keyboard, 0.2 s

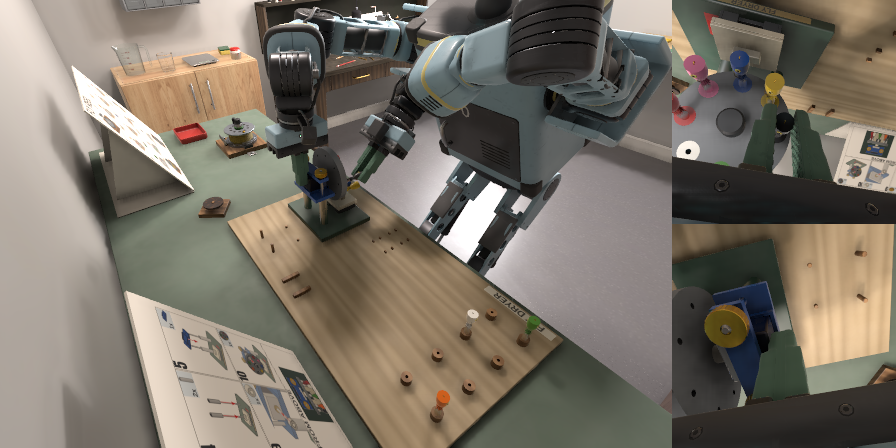R -84 387 615, -1 100 -1, -83 -2 -56, 0. L 42 399 645, -58 71 -39, 55 0 -83, 14. Base. Camera 522, -2 64 77, 100 3 0

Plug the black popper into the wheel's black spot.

R> a3 s2 L> d4 w3 x14
